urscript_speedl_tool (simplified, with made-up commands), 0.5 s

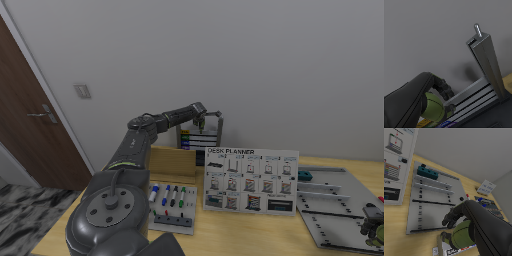R 546 510 184, 0 100 1, 64 -1 77, 11, tips 14 34 125, 24 60 126, 6 60 125, -10 41 66, -22 40 59. L 57 469 732, 1 100 5, -9 5 -99, 14, tips 15 -33 124, 24 -62 125, 6 -61 125, -10 -42 59, -21 -40 54. Base. Head 53 31. Camera 678, 0 52 85, 100 0 0

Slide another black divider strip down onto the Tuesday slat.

right: speedl(in_tool([-0.001, -0.001, -0.009, 0.00, 0.00, 0.00]), a=5)
right: rq_move(225)
right: set_thumb([0.000, 0.000, 0.000])
right: set_index([0.000, 0.000, 0.000])
right: set_middle([0.000, 0.000, 0.000])
right: set_ring([0.000, 0.000, 0.000])
right: set_little([0.000, 0.000, 0.000])
left: speedl(in_tool([0.018, 0.159, -0.087, 0.01, 0.00, 0.03]), a=5)
left: rq_move(224)
left: set_thumb([0.000, 0.000, 0.000])
left: set_index([0.000, 0.003, 0.000])
left: set_middle([0.000, 0.002, 0.000])
left: set_ring([0.000, 0.000, 0.006])
left: set_little([-0.001, 0.001, 0.004])
set_base([0.000, 0.000, 0.000])
set_head([0.00, 0.00])
